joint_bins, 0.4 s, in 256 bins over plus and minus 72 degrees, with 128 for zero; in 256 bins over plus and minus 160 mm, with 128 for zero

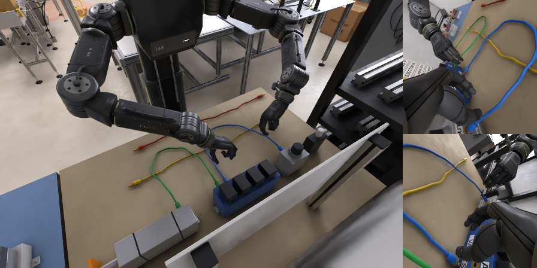R joints 77 35 -100 90 84 -31 -38, 564 -51 917, 33 -1 -94, 9 100 2, 37, tips 13 14 104, 21 62 105, 5 65 105, -8 34 56, -18 33 50. L joints 68 50 -84 90 104 -42 -70, 560 160 933, 33 -5 -94, 0 100 -5, 26, tips 12 -20 104, 20 -58 105, 5 -58 105, -8 -34 55, -18 -33 50. Torso joints 783. Base. Camera 862 -293 1505, -57 31 -77, 51 86 -4

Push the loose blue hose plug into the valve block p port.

128 127 128 126 129 128 127 120 128 128 128 127 129 128 128 128 128 128 128 128 128 128 128 127 127 129 126 130 127 126 81 128 128 128 128 128 128 128 128 128 128 128 128 128 128 128 128 117 119 128
